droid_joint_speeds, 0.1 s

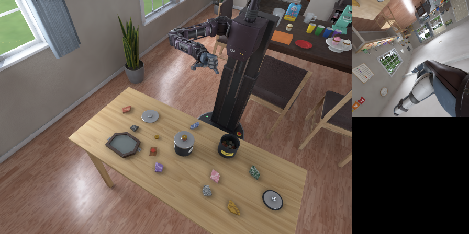R joints 82 36 -75 106 -3 -17 -16, 598 44 527, 93 23 29, -23 97 -4, 61, tips 13 -11 103, 13 89 104, 5 37 63, -9 33 56, -18 33 50. Torso joints 778. Base. Camera 1263 368 1049, -53 -38 -76, -61 79 2

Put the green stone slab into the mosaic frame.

[-0.73, 0.05, 0.36, -0.22, 1.19, -0.91, -0.15, 0.25, 0.000, 0.000, 0.000, 0.000, 0.000, 0.000, 0.000, 0.000, 0.000, 0.000, 0.000, 0.000, 0.000, 0.000, 0.000, 0.009, 0.000, 0.000, 0.00]
